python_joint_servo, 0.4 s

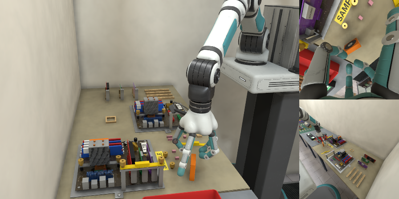R joints -48 52 71 0 57 -111, 500 496 886, 0 -1 -100, -93 36 0, 26, tips 0 -21 132, 112 -37 129, 12 17 133, -12 17 132, -112 -37 129. Torso joints 673. Base. Camera 760 1122 1332, -17 -91 -38, -98 18 1
arm.servo_j([-0.844, 0.901, 1.247, 0.001, 0.996, -1.931])
arm.gripper.move(0.026)
arm.move_thumb(0.000, -0.021, 0.132)
arm.move_index(0.112, -0.037, 0.129)
arm.move_middle(0.012, 0.017, 0.133)
arm.move_ring(-0.012, 0.017, 0.132)
arm.move_little(-0.112, -0.037, 0.129)
torso.move(0.673)
base.move(0.000, 0.000, 0.000)

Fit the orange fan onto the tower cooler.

arm.servo_j([-0.844, 0.905, 1.249, 0.003, 0.985, -1.930])
arm.gripper.move(0.025)
arm.move_thumb(0.000, -0.021, 0.133)
arm.move_index(0.112, -0.036, 0.130)
arm.move_middle(0.012, 0.017, 0.132)
arm.move_little(-0.112, -0.036, 0.129)
